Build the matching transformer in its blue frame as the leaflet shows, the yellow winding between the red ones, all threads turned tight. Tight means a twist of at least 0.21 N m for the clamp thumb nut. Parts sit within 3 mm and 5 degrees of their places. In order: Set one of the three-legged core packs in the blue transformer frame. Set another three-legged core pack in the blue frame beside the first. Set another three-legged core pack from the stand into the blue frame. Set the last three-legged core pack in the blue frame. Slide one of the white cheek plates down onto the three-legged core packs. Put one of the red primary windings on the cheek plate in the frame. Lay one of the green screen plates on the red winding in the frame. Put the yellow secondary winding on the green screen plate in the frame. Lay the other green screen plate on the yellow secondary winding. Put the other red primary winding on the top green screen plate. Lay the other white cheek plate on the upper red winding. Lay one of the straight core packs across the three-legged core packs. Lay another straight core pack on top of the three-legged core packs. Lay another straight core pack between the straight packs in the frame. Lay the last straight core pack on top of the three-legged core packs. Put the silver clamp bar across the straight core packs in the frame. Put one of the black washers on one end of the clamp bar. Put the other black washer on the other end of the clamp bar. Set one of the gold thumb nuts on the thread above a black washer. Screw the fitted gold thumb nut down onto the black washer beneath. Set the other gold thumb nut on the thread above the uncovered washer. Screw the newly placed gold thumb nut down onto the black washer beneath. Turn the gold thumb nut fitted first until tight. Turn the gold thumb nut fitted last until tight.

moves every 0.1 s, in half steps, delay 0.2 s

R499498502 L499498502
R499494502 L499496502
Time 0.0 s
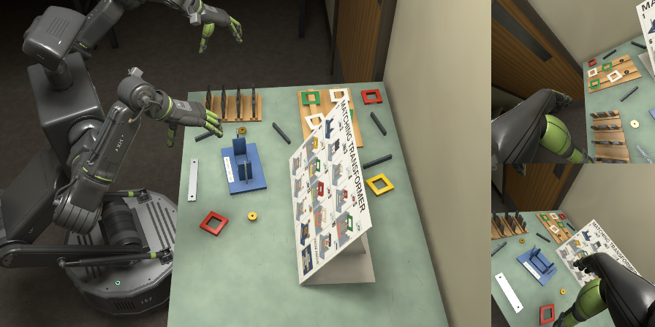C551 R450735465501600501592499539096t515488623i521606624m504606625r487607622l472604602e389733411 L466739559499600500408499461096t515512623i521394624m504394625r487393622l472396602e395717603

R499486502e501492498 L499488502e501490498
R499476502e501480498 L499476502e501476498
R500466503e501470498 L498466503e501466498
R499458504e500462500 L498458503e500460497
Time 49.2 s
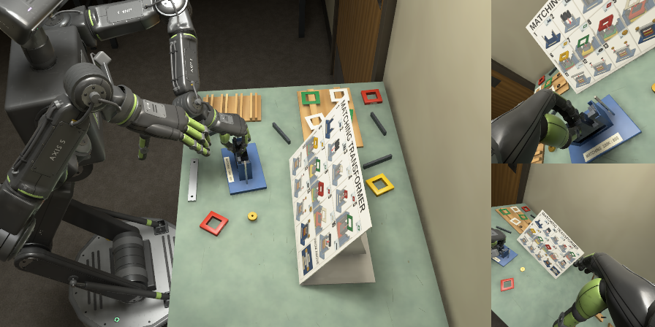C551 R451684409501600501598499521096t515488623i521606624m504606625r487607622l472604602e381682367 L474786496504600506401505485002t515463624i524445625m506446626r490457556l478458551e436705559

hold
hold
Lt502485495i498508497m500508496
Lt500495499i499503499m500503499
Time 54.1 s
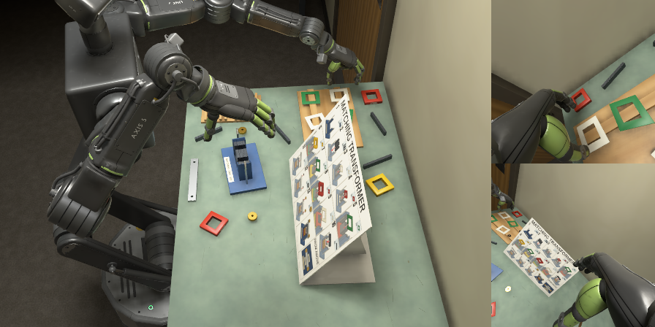C551 R481684419500600501598499521096t515488623i521606624m504606625r487607622l472604602e410683377 L560790569501600501400501497071t515496624i524411625m507410625r490460566l478461559e461722586

hold
hold
hold
hold
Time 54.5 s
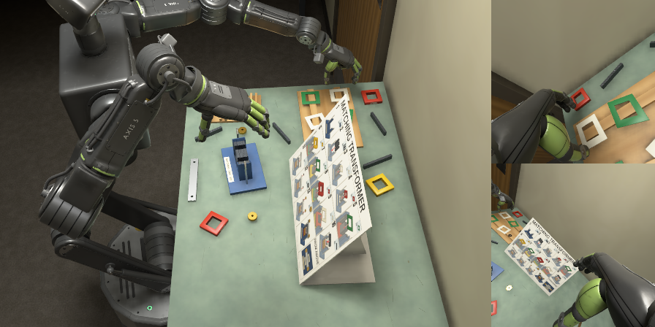C551 R480684419501600501598499521096t515488623i521606624m504606625r487607622l472604602e410682377 L559790569502600501400502497071t515496624i524411625m507410625r490460566l478461559e462723585

hold
hold
L493510500
L493524500
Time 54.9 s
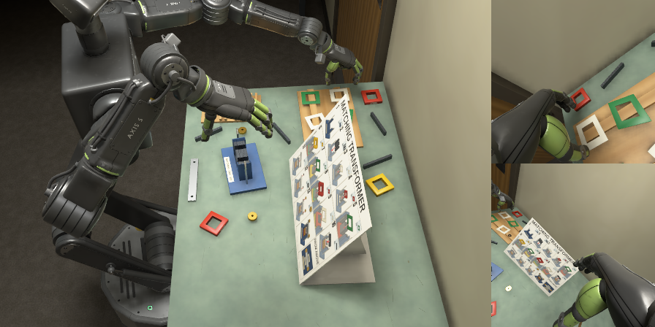C551 R480683419501600501598499521096t515488623i521606624m504606625r487607622l472604602e410683377 L559790569502600501400502497071t515496624i524411625m507410625r490460566l478461559e462722585

L493520500
hold
L496496502
hold
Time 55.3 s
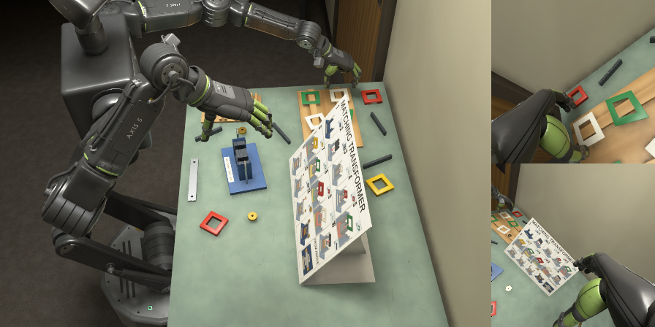C551 R481684419500600501598499521096t515488623i521606624m504606625r487607622l472604602e410682377 L558794568502600501400502497071t515496624i524411625m507410625r490460566l478461559e461724585

hold
hold
L499520502
L499540502
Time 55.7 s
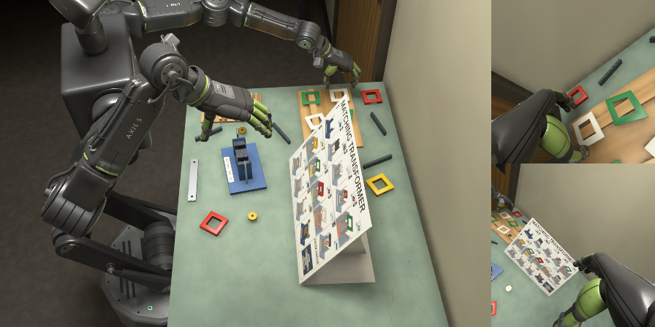C551 R480683419501600501598499521096t515488623i521606624m504606625r487607622l472604602e410682377 L558793569502600501400502497071t515496624i524411625m507410625r490460566l478461559e461724586

L497544500
L497534500
L497524500500500500500
L497514500
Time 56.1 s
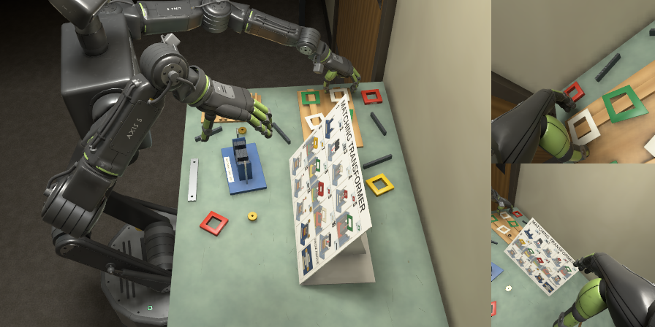C551 R480684419501600501598499521096t515488623i521606624m504606625r487607622l472604602e410682377 L558801569502600501400502498071t515496624i524411625m507410625r490460566l478461559e461730582

hold
L498500503
Lt500493500i500506500m500506500
Lt500497500i500501500m500501500
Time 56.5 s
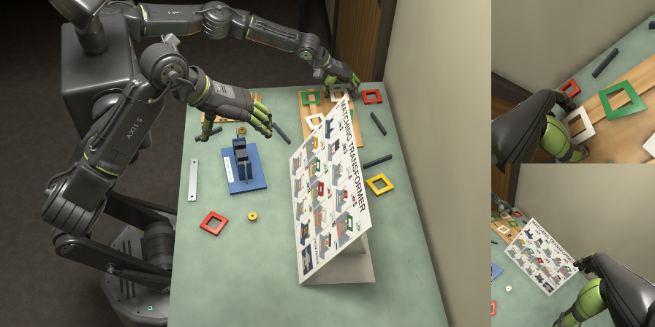C551 R480683419501600501598499521096t515488623i521606624m504606625r487607622l472604602e410682377 L558804568501600501400501498071t515496624i524411625m507410625r490460566l478461559e462732580

Lt500494500i500503500m500503500r500499498l501500499
Lt500495500i500505500m500505500r500499500l501500500
Li500505500m500505500r500500501
Lt500496500i500505500m500505500l500500501
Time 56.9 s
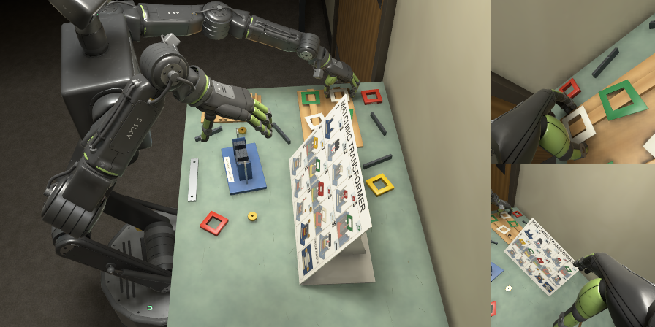C551 R480683419501600501598499521096t515488623i521606624m504606625r487607622l472604602e410682377 L558804569501600501400501498063t515491624i524414625m507413625r490460565l479461559e462732580

Lt500499500i500501500m499500500
Lt500495500i500502500m500502500r500500498l500500499
L497496500r500500497l500500497
L497492500t500494500
L496486502r500500497l501500497
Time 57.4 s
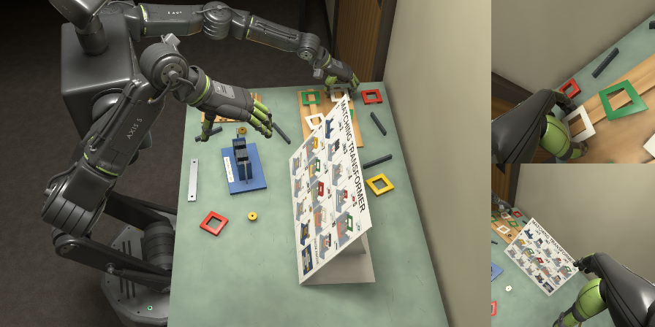C551 R480683419501600501598499521096t515488623i521606624m504606625r487607622l472604602e410682377 L558804569501600501400501498057t515489624i524417625m506417625r490460565l479461559e462732580

L496478502i500503500r500500497l501499498
L496474502
L497470500
L499468502t501495500r500499499l500499499
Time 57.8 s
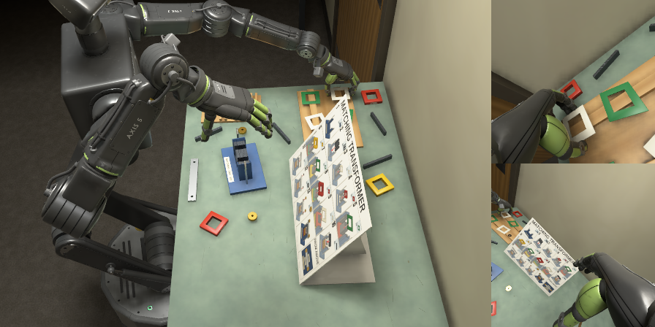C551 R480683419501600501598499521096t515488623i521606624m504606625r487607622l472604602e410682377 L558801569502600501400502498057t515489625i524417625m507417625r490460562l479461556e461729582

L497478500
L496492502
hold
hold
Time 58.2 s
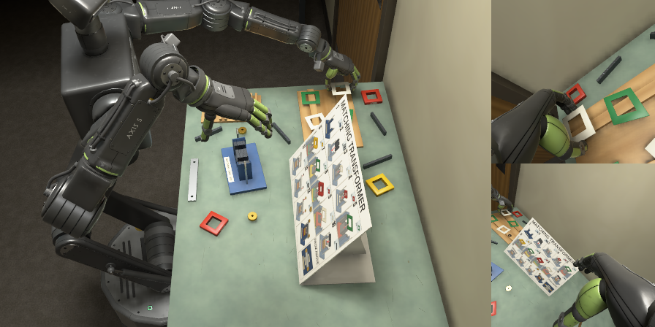C551 R480683419501600501598499521096t515488623i521606624m504606625r487607622l472604602e410682377 L558796569501600501400501497057t515489625i524417625m507417625r490459560l479459554e461727584

L484456488502500501500e499460522
L470420474506498502500e494424538
L447420457508496503500
L430448441506494505500
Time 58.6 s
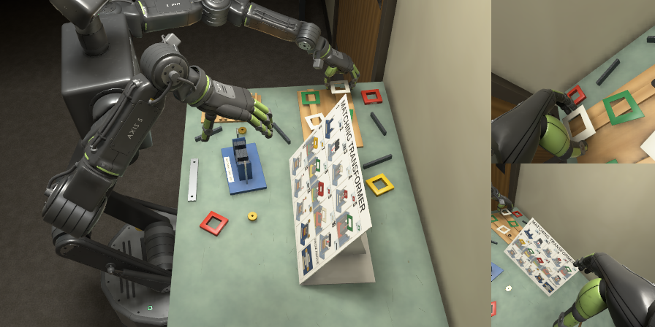C551 R481684419500600501598499521096t515488623i521606624m504606625r487607622l472604602e410682377 L556788566501600503400501497057t515489625i524417625m507417625r490459560l479459554e461719588

L421472432506494505500
L418486429506496505500
L415496427506496505500e500468493
L416498428506496505500e507472480
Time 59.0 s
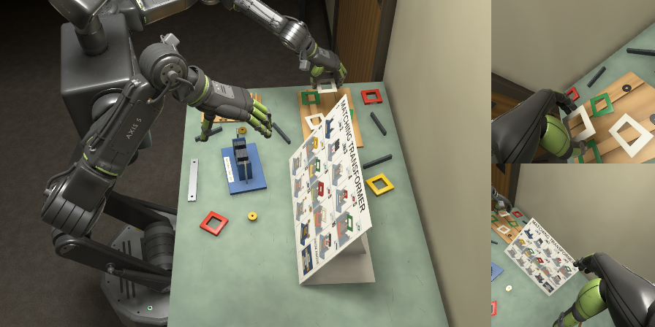C551 R480684419501600501598499521096t515488623i521606624m504606625r487607622l472604602e410682377 L540781552498600508400499493057t515489625i524417625m507417625r490459560l479459554e459708593

L416498425508496506500
L418496427508496506500
L416500425506496505500
L418498427506496505500
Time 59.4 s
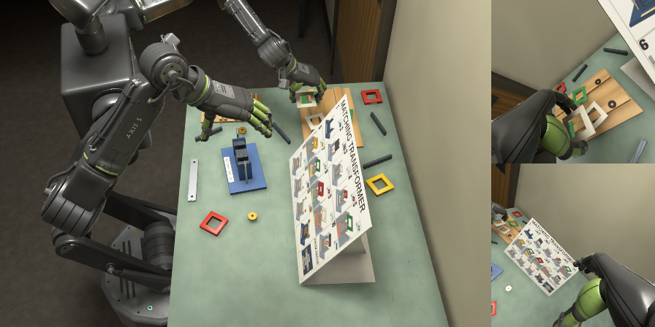C551 R480683419501600501598499521096t515488623i521606624m504606625r487607622l472604602e410682377 L522781537495599513401496490057t515489625i524417625m507417625r490459560l479459554e460703588

L416498428508496506500e517488445
L416498428508496506500e518490438
L416498428506496505500e516492434
L418498427506496505500e515504428
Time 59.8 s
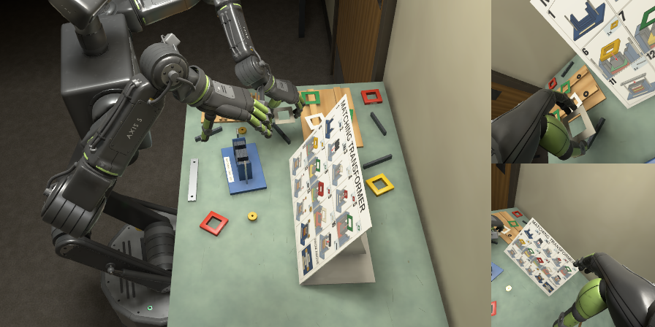C551 R480683419501600501598499521096t515488623i521606624m504606625r487607622l472604602e410682377 L505781521491598518401494486057t515489625i524417625m507417625r490459560l479459554e464701578

L419500428506496505500e515536431
L418502429506496505500e514566440
L420510431506496505500e508584438
L426518438505498504500e502588436
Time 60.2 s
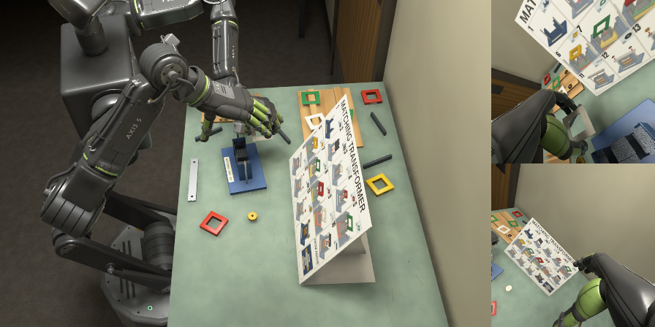C551 R480683419501600501598499521096t515488623i521606624m504606625r487607622l472604602e410682377 L488781506488597523402491483057t515489625i524417625m507417625r490459560l479459554e467708564

L454512462503498502500e497562458
L481504488e498524483
hold
hold
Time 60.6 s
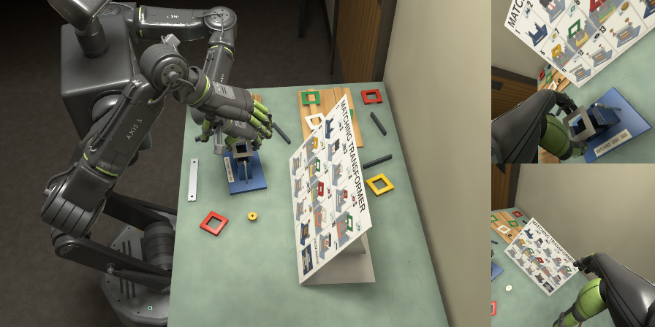C551 R480683419501600501598499521096t515488623i521606624m504606625r487607622l472604602e410682377 L477783496486596525402490481057t515489625i524417625m507417625r490459560l479459554e467720556

hold
hold
L499508502498502499500
L499516502497502498500e498524503
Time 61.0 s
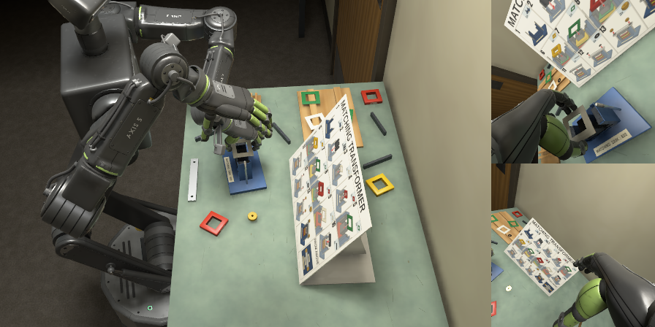C551 R480684419501600501598499521096t515488623i521606624m504606625r487607622l472604602e410682377 L477783497485596525402490481057t515489625i524417625m507417625r490459560l479459554e467720556

L497514500e496532502
L497508500e496528499
L500504500e497520498
Le497518498
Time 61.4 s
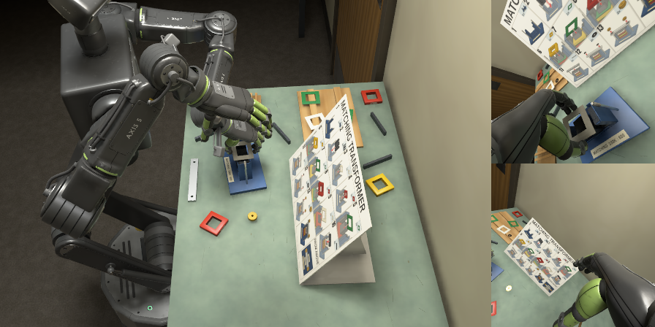C551 R480683419501600501598499521096t515488623i521606624m504606625r487607622l472604602e410682377 L477786496486596524402491482057t515489625i524417625m507417625r490459560l479459554e466725557

L498502499
L497504500e496520499
L492502501e494528498
L489500501499500494500e496520499
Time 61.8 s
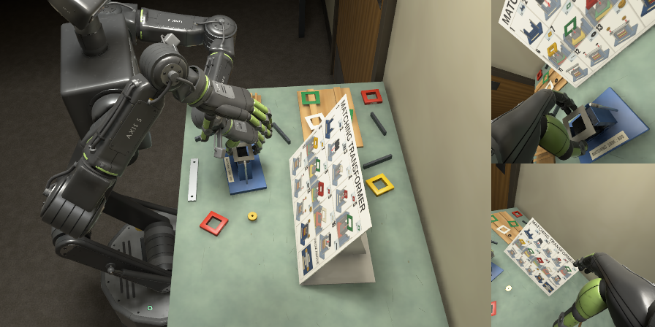C551 R480683419501600501598499521096t515488623i521606624m504606625r487607622l472604602e410682377 L478788496487596524402491482057t515489625i524417625m507417625r490459560l479459554e465729557

L490498503498502486500e498508499
L492498504495502481500
L494500505489502484500
L495502509483500492500
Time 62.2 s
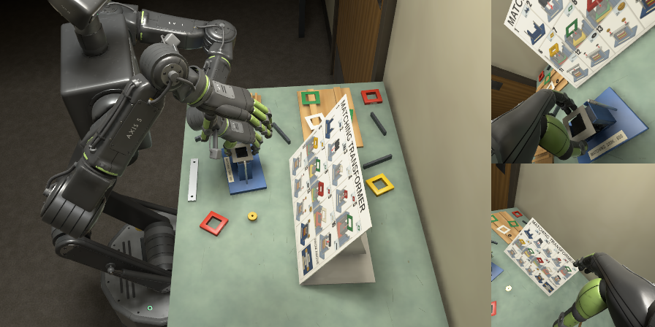C551 R480684419501600501598499521096t515488623i521606624m504606625r487607622l472604602e410682377 L476788496495597522401499483057t515489625i524417625m507417625r490459560l479459554e465732557

L499504512474500495500
L498506509469500494500
L498502506480500497500
L498500503
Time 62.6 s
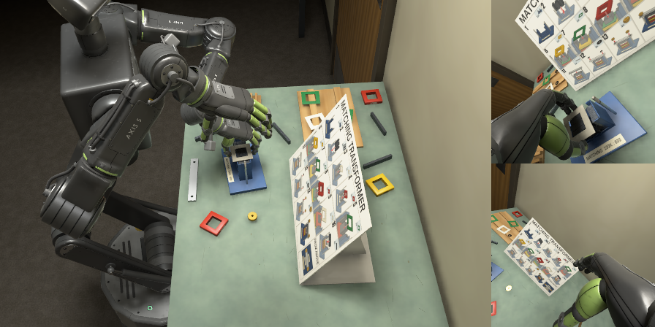C551 R480683419501600501598499521096t515488623i521606624m504606625r487607622l472604602e410682377 L476789497500600505401501483057t515489625i524417625m507417625r490459560l479459554e463735566

hold
L499500502500500500500
hold
hold
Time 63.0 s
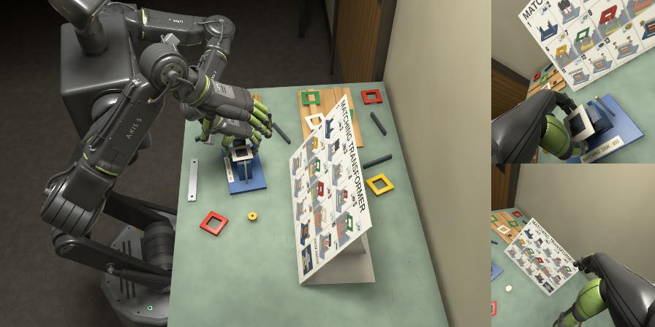C551 R480684419501600501598499521096t515488623i521606624m504606625r487607622l472604602e410682377 L476789497500600502401501483057t515489625i524417625m507417625r490459560l479459554e463736568

hold
L497500500
hold
hold
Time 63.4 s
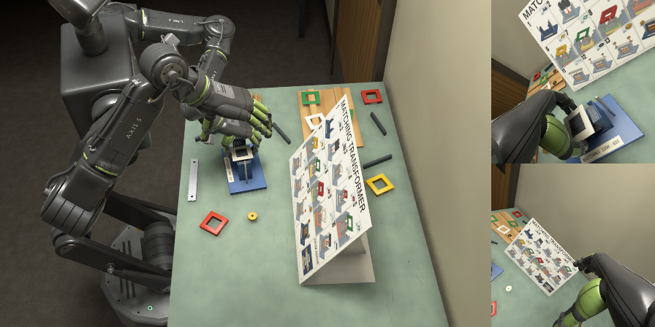C551 R480683419501600501598499521096t515488623i521606624m504606625r487607622l472604602e410682377 L476789497500600502401501483057t515489625i524417625m507417625r490459560l479459554e463736568

hold
L498478503
L498460503
L498466503
